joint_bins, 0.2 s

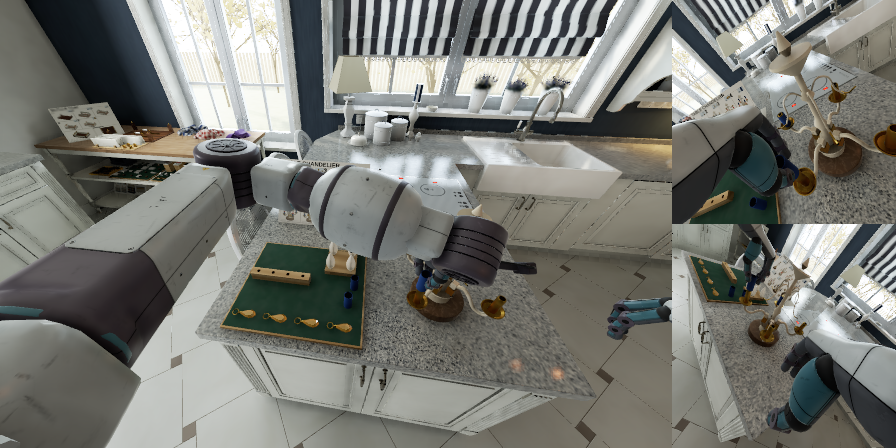R joints 118 108 -111 120 103 -57 -33, 426 -524 243, 0 0 -100, 77 64 0, 69, tips 22 13 154, 30 103 155, 6 102 155. L joints 97 16 -96 122 48 -101 113, 520 -131 238, 3 -2 -100, -99 -16 -3, 18, tips 22 -38 153, 30 -77 155, 6 -78 154. Torso joints 555. Base. Head 13 40. Camera 129 18 696, 75 17 -64, 22 -98 0

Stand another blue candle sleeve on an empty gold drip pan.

128 128 128 128 128 128 128 149 128 128 128 128 128 128 128 128 128 127 127 126 128 125 127 130 7 128 128 128 128 128 128 128 128 128 128 128 128 128 128 128
